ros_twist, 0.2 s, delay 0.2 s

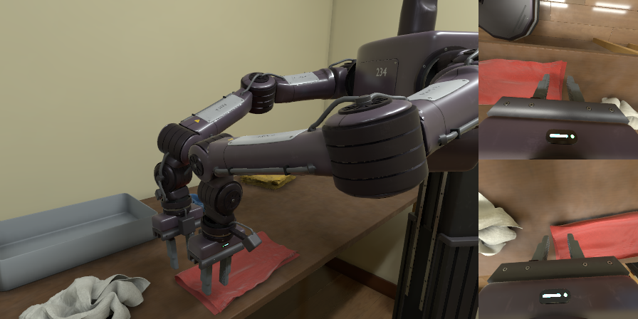R 566 12 858, -8 6 -99, -80 -60 3, 36. L 492 108 858, 4 -9 -100, 80 60 -2, 35. Base. Camera 510 679 1271, -11 -96 -25, -99 10 2

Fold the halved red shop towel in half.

right_twist: {linear: {x: 0.000, y: 0.004, z: -0.063}, angular: {x: -0.02, y: 0.02, z: 0.00}}
right_gripper: {position: 0.033}
left_twist: {linear: {x: 0.000, y: 0.004, z: -0.061}, angular: {x: -0.01, y: 0.01, z: 0.00}}
left_gripper: {position: 0.038}
cmd_vel: {linear: {x: 0.000, y: 0.000}, angular: {z: 0.00}}
